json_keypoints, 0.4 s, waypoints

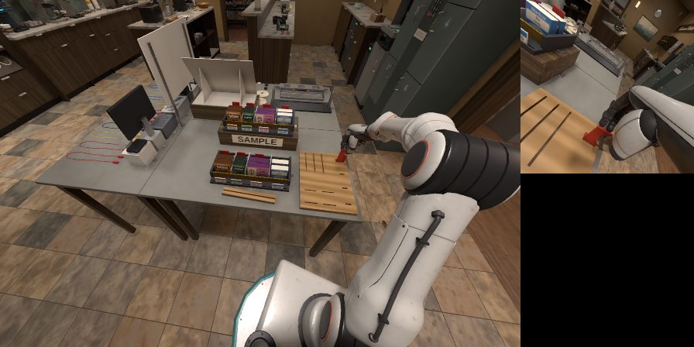R 795 58 97, 6 2 -100, 96 28 6, 18, tips 21 47 177, 34 86 178, 9 86 178, -14 57 93, -31 55 85. Base. Camera 12 188 712, 58 26 -77, 41 -91 0
{"arm": {"points": [788.0, 55.3, 217.2, 777.1, 52.4, 96.2, 813.3, 63.2, 98.6], "thumb": [21.2, 47.0, 176.7], "index": [33.8, 86.4, 178.3], "middle": [9.4, 85.9, 178.1], "ring": [-14.1, 57.5, 93.3], "little": [-30.6, 55.3, 84.5]}, "base": [0.0, 0.0, 0.000]}

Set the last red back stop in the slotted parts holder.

{"arm": {"points": [787.9, 55.4, 217.8, 781.3, 53.8, 97.1, 809.3, 62.1, 99.0], "thumb": [21.2, 52.0, 176.7], "index": [33.8, 80.4, 178.3], "middle": [9.4, 80.9, 178.1], "ring": [-14.1, 57.5, 93.4], "little": [-30.4, 55.3, 84.1]}}
